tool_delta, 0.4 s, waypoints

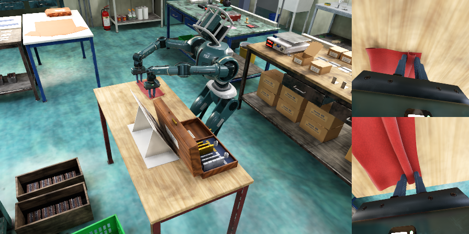R -283 1047 1961, 1 100 -1, -90 1 -45, 22. L -160 1048 1731, -1 100 2, -90 0 -44, 22. Base. Camera 1066, 1 58 81, 100 -2 0

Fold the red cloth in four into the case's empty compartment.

R501530481 L500529481500500500500 B500500500
